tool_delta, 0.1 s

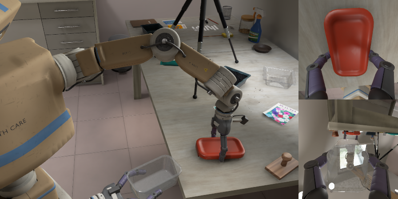R 3 662 523, 84 7 53, -53 0 85, 69, tips 0 -44 146, 0 41 146. L 255 697 713, 1 100 1, 6 1 -100, 90, tips 0 57 146, 0 -50 147. Camera 719, 0 57 83, 100 0 0

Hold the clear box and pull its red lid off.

R500500500500500500485t500533492i500452483 L500500501500500500476t500500502i500506503
